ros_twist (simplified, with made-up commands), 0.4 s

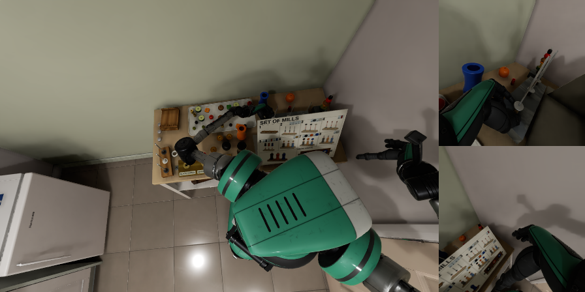R 328 -108 439, 16 52 -84, 87 -47 -13, 96, tips 15 -12 123, 21 106 124, 4 106 125, -13 107 122, -28 104 102. L 460 281 55, 8 -80 -59, -100 -9 -1, 17, tips 15 -24 124, 15 -68 125, 6 -44 70, -10 -41 62, -22 -40 56. Base. Camera -104 110 1070, 24 28 -93, 59 -80 -9

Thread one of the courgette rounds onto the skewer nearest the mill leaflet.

right_twist: {linear: {x: 0.000, y: 0.000, z: 0.000}, angular: {x: 0.00, y: 0.00, z: 0.00}}
right_gripper: {position: 0.096}
right_thumb: {thumb_x: 0.000, thumb_y: 0.000, thumb_z: 0.000}
right_index: {index_x: 0.000, index_y: 0.000, index_z: 0.000}
right_middle: {middle_x: 0.000, middle_y: 0.000, middle_z: 0.000}
right_ring: {ring_x: 0.000, ring_y: 0.000, ring_z: 0.000}
right_little: {little_x: 0.000, little_y: 0.000, little_z: 0.000}
left_twist: {linear: {x: -0.077, y: 0.148, z: 0.100}, angular: {x: 0.16, y: 0.18, z: 0.01}}
left_gripper: {position: 0.036}
left_thumb: {thumb_x: 0.000, thumb_y: 0.013, thumb_z: 0.001}
left_index: {index_x: -0.001, index_y: -0.019, index_z: 0.000}
left_middle: {middle_x: 0.000, middle_y: 0.000, middle_z: 0.007}
left_ring: {ring_x: 0.000, ring_y: -0.001, ring_z: 0.009}
left_little: {little_x: 0.002, little_y: 0.000, little_z: 0.004}
cmd_vel: {linear: {x: 0.000, y: 0.000}, angular: {z: 0.000}}
